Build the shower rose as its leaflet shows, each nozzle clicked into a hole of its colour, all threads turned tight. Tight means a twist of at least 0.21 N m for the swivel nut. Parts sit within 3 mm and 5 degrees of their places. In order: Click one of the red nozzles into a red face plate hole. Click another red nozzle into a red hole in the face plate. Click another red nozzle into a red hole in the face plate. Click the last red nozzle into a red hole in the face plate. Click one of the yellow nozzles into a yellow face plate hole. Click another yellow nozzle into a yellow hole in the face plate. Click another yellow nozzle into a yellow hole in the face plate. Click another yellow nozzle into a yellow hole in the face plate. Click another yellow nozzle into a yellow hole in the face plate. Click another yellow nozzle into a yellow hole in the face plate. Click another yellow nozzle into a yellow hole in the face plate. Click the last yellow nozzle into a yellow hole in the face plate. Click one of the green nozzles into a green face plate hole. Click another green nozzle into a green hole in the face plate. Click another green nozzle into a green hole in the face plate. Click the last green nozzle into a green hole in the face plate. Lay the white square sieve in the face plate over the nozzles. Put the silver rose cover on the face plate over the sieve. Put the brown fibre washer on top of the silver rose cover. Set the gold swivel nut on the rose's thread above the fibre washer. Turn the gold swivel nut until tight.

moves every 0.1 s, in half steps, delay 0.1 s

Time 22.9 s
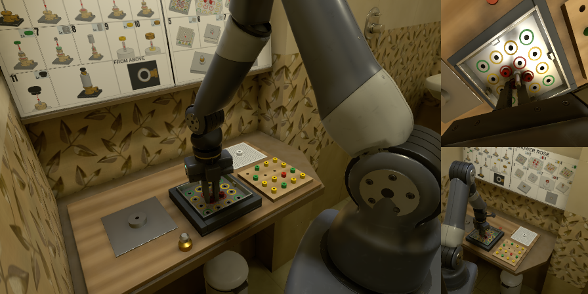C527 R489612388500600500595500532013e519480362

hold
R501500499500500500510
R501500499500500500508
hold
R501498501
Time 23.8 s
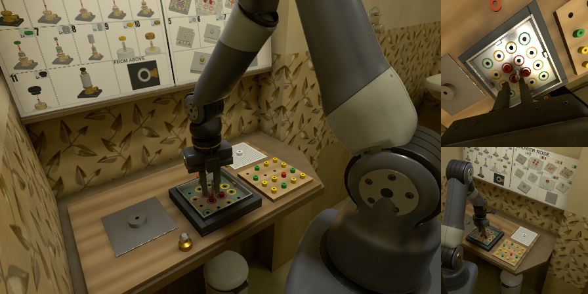C527 R490601389500600500595500532021e526474356

R564458534
R577482541
R583496543
R583498546
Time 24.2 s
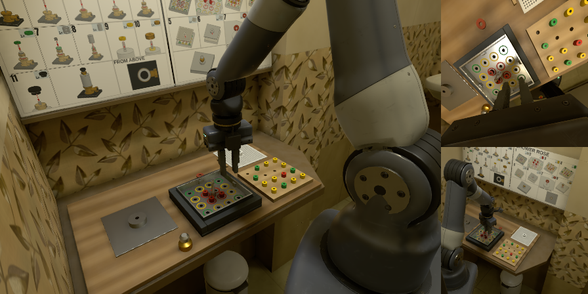C527 R506596397500600500595500532021e537470356

R583500546
R586502546
R584504544
R581508545
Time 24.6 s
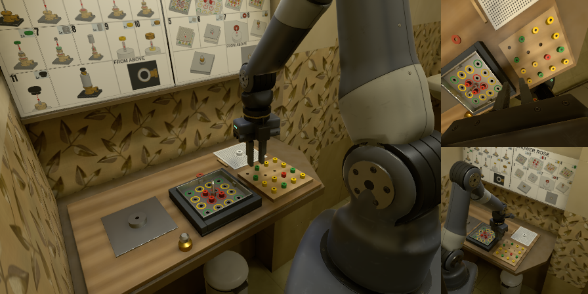C527 R524596407500600500595500532021e545470360

R578520545500500500500
R575534542
R562544533
R538550518
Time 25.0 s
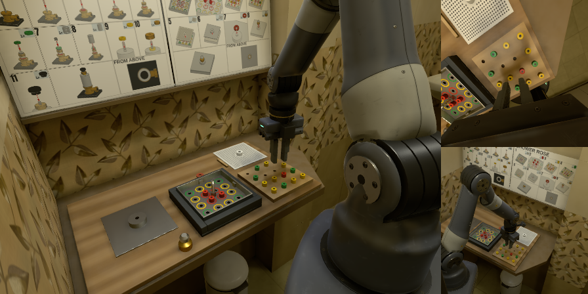C527 R540603416499600499595501532021e550474370

R517540508
R506520503
R500504500
hold
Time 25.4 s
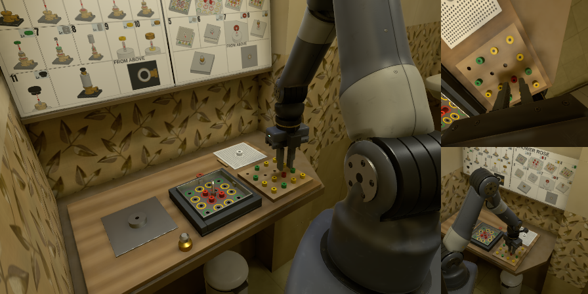C527 R542608417500600500595500532021e550477375

hold
hold
R500516500
R499532499
R499532499
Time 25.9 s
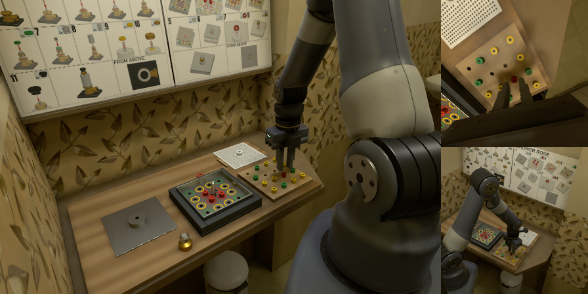C527 R542611417500600500595500532021e550479378

R501520499
R501508499
hold
R500500500500500500479
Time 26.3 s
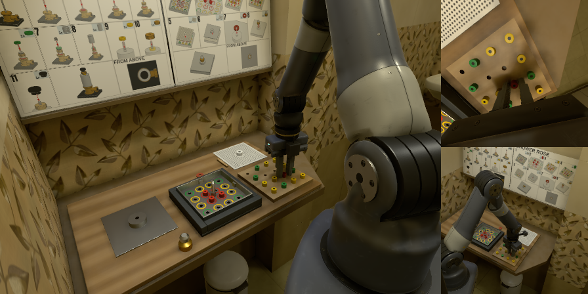C527 R542614417500600500595500532021e549480380

R500500500
hold
hold
hold
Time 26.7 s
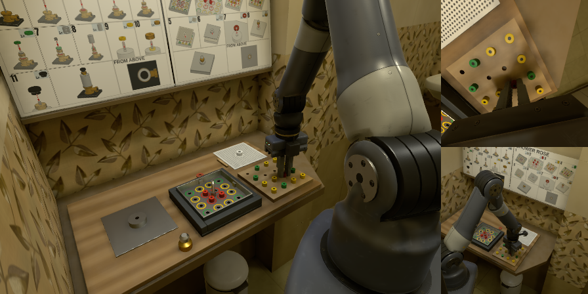C527 R542614417500600500595500532013e549480380

hold
R500472500
R496446499
R473442488
R445454480
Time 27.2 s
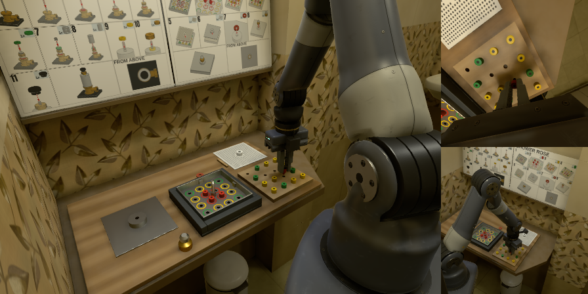C527 R541607416500600500595500532012e549475372

R425472472
R415490468
R412500468
R411500470
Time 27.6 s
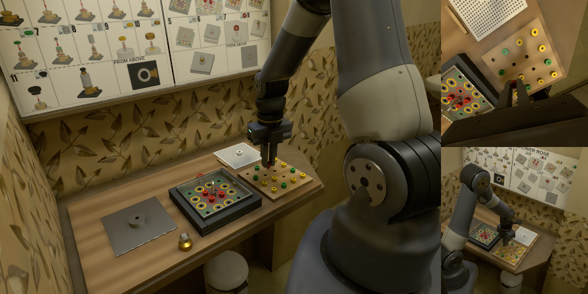C527 R524602410500600500595500532012e541474367

R412500468
R414500470
R414500470
R417502470500500500500
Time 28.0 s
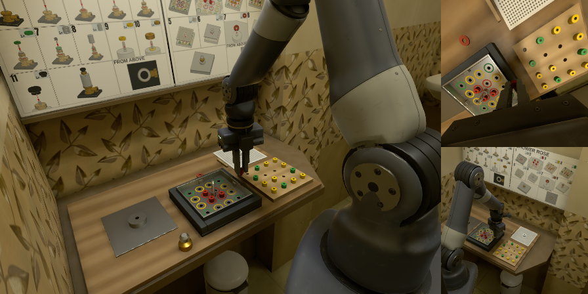C527 R505602404500600500595500532012e532475364

R431508475
R453514484
R476510491
hold
